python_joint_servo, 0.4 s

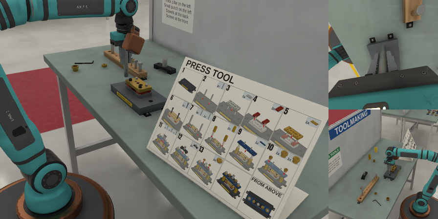R joints 14 -18 113 0 86 98, 458 -98 997, 0 1 -100, 93 -38 0, 20. Base. Camera -460 -871 1418, 74 47 -48, 54 -84 3
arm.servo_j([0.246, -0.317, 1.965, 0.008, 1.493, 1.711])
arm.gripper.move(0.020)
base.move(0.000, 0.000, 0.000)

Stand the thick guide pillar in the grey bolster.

arm.servo_j([0.284, -0.326, 2.001, -0.001, 1.467, 1.673])
arm.gripper.move(0.010)
